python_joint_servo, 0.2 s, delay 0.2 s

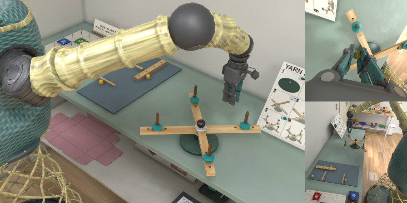R joints 132 44 24 96 -59 -58 -77, 765 -417 201, -1 0 -100, -98 -22 1, 17. Torso joints 688. Base. Camera -237 -1224 1109, 49 63 -60, 80 -60 2
arm.servo_j([2.312, 0.763, 0.423, 1.677, -1.026, -1.019, -1.347])
arm.gripper.move(0.017)
torso.move(0.688)
base.move(0.000, 0.000, 0.000)

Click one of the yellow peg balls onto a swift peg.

arm.servo_j([2.274, 0.774, 0.426, 1.574, -1.006, -1.039, -1.441])
arm.gripper.move(0.000)
